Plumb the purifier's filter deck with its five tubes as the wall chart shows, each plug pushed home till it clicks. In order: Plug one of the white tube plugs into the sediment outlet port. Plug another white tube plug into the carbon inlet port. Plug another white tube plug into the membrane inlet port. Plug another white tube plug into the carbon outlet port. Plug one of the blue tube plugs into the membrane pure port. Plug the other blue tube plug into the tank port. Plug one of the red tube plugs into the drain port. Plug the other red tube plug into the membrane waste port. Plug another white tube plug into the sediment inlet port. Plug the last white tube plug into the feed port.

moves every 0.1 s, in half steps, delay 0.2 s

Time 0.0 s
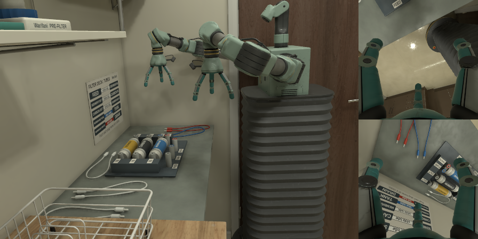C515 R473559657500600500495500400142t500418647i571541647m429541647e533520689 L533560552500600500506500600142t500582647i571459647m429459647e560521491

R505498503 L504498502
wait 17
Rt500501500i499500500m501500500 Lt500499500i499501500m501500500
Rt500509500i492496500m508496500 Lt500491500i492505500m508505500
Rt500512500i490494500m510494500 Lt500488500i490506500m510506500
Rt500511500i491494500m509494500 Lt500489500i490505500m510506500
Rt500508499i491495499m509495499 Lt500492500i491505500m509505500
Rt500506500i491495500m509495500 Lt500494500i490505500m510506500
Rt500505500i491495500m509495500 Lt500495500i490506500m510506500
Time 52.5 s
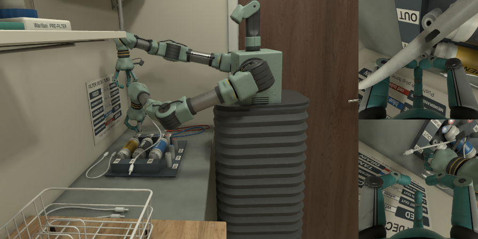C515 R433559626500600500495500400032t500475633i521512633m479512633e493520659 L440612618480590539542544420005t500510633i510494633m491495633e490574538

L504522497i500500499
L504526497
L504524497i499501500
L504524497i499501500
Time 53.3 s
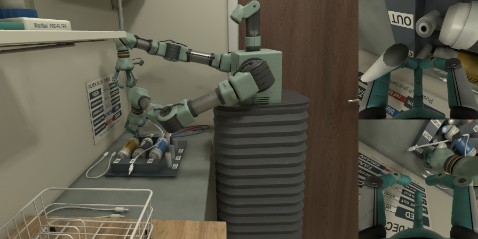C515 R433559626500600500495500400032t500475633i521512633m479512633e493520659 L440619618480590539542544420004t500510633i509495633m491495633e492578538

L503518499t500502502
L502518501t500504504
hold
Lt500505505
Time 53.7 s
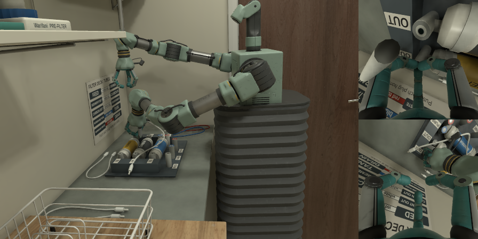C515 R434559626500600500495500400032t500475633i521512633m479512633e493520659 L440620618480590539541544420002t500507629i509495633m491495633e492579538

Lt500506506i501500500
Lt500507507
hold
L502516501t500508508i501500501m499501500
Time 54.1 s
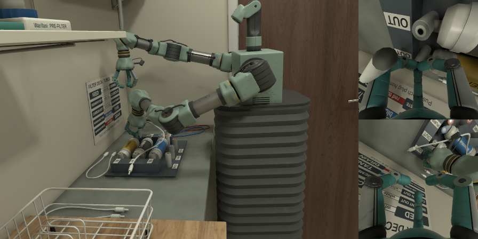C515 R434559626500600500495500400032t500475633i521512633m479512633e493520658 L440620618480590539541544420002t500507629i508495632m491494632e492579538

Lt500509509
Lt500510509
R506498514 L501502498t500511510
R518496536 L503478495t500512511
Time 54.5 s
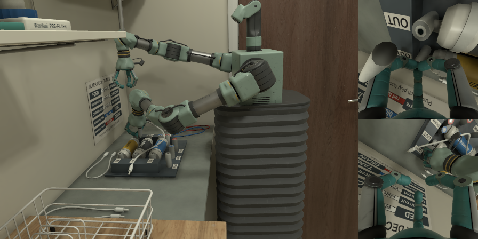C515 R434559626500600500495500400032t500475633i521512633m479512633e493520658 L440620618480590539541544420002t500507629i509495632m491494632e492579538

R531494567 L501464480496500500500t500512511
R546492595 L499464463490502502500t500511509
R557490612 L495470448485504503500t500506503
R561488619 L495476439478506504500t500495495m501500500
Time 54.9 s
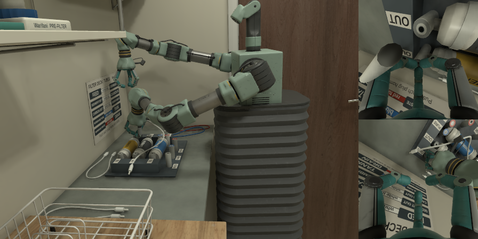C515 R436559632500600500495500400032t500475633i521512633m479512633e496520668 L440618617480590538542543420009t500516639i509495633m491495632e491577537

R559488613 L495482439470508505500t500492493
R554488602 L495486444463510506500t500493494e479438496
R544492585 L497490453458512508500t500496497e478428513
R536494570 L499492463453512508500e478418529
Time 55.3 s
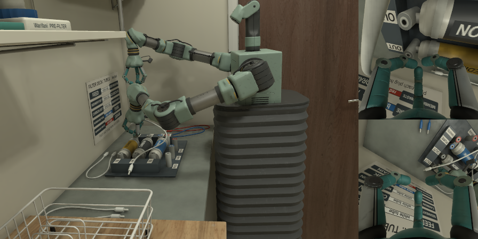C515 R444558650500600500495500400032t500475633i521512633m479512633e504520686 L438614608479594528538534414006t500513635i509495633m491495632e488570533

R526496551 L499492470451510509500e484418541
R517496529 L502490474450510510500e488424550
R510496512 L501486467456512511500t500508500i507496500m492495501e491434536
L504480457463516510500t500514501i512493500m487493501
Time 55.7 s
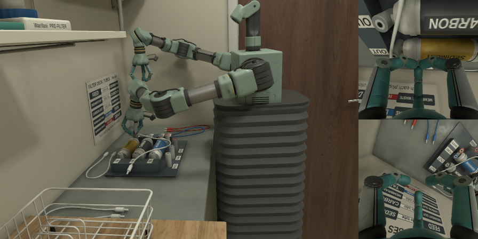C515 R449557660500600500495500400032t500475633i521512633m479512633e509520692 L438614602476597509532516406004t500510633i509495633m491495632e486561535

L505472446474518507500t500512500m489493500
L507464443482516504500
L509458444489514503500
R504496497 L508456448495514502500
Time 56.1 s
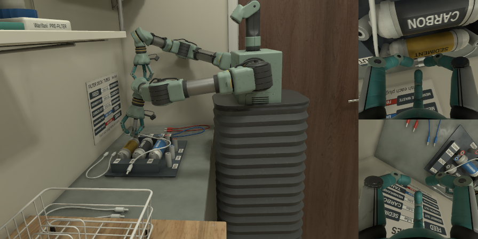C515 R450557662500600500495500400032t500475633i521512633m479512633e510520693 L437612596470595490524497403027t500522633i519489633m482490633e484551537

L508464457497510501500
L506476471
hold
L504494493500502500500
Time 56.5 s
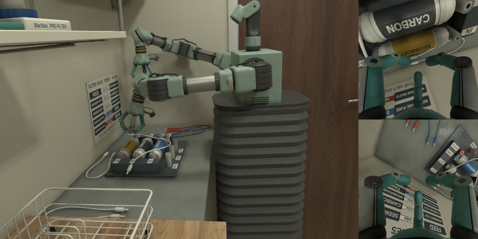C515 R450557662500600500495500400032t500475633i521512633m479512633e510520693 L438606588468594488516493402032t500524633i521488633m479488633e483546530

hold
hold
hold
hold
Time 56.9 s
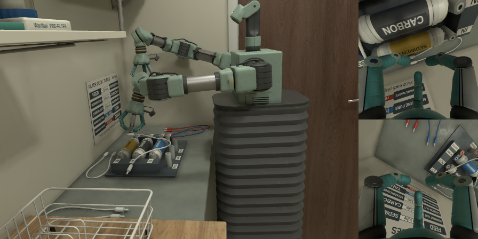C515 R450557662500600500495500400032t500475633i521512633m479512633e510520694 L438604587468594488515493401032t500524633i521488633m479488633e483545528

hold
R503496495
R502496492 L502498496
hold
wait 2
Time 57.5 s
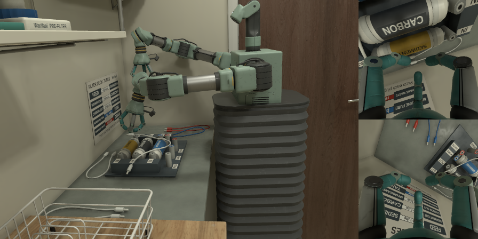C515 R450557662500600500495500400032t500475633i521512633m479512633e510520693 L438604586468594488515493401032t500524633i521488633m479488633e483545528

hold
R503502490503492504500 L505470491499504497500
R502510483504484509500 L509444482498510495500
R500520473508472515500 L521422455497520489500
R500526464511464519500 L536418426497528485500
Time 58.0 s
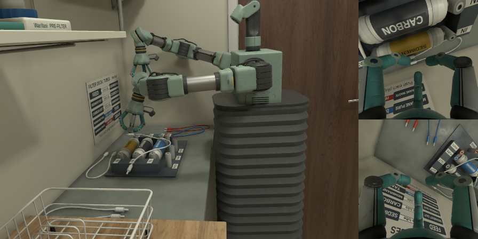C515 R450557661500600501497501400032t500475633i521512633m479512633e509520693 L438603586468594488514492401032t500524633i521488633m479488633e483543527

R499530457514460521500 L549424399496534482500
R499532450516458522500 L557434383497536480500
R497534445519458521500e478556482 L562448374497534480500
R496536442519456521500 L564456371498534481500
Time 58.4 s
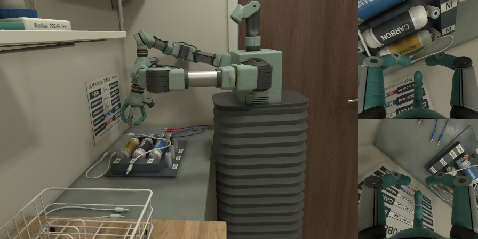C515 R449561657491600505512506401032t500475633i521512633m479512633e509525694 L442592577473596490501490401032t500524633i521488633m479488633e484536517

R498540438520458519500 L565462369497532483500
R497542436521458520500 L565464369499532484500
R498544434522458518500 L565466369499530484500
R496546433525458517500 L565468369499530484500
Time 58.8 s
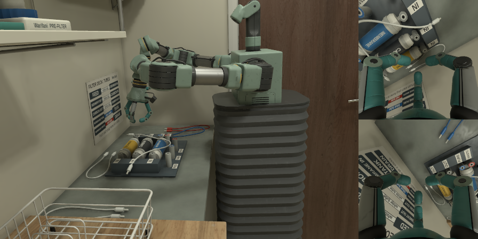C515 R448567649479597511533518407032t500475633i521512633m479512633e506533692 L451585558481598493482489402032t500524633i521488633m479488633e490530497

R494550432525458517500 L566470370501530485500
R494554432526460515500e474568451 L566472370501530485500
R493558434528460516500e475574447 L566474370501530485500
R495562435528462516500e476576441 L565474369501530485500
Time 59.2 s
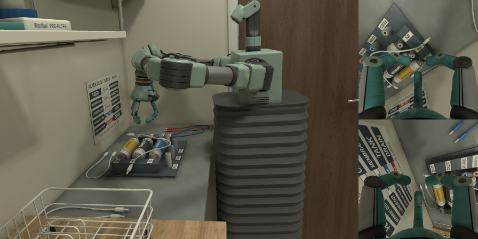C515 R446574639467593517551533420032t500475633i521512633m479512633e502540686 L461580537488599495465491407032t500524633i521488633m479488633e501527478

R494568436530462515500e483586442 L565478372503530486500
R494574441531462514500 L563478377502528487500
R491580448531464514500 L557482388504526488500
R491586455531466514500 L550486402502520492500
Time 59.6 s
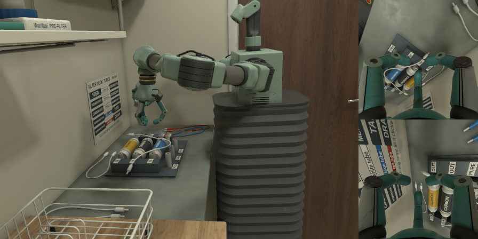C515 R444584629455586522562548439032t500475633i521512633m479512633e498551678 L471577517495600498450496414032t500524633i521488633m479488633e516525462

R490590468526474511500 L543492421501514494500
R490590479519480507500 L534492439
R491580491 L524494461
R493566496505494503500
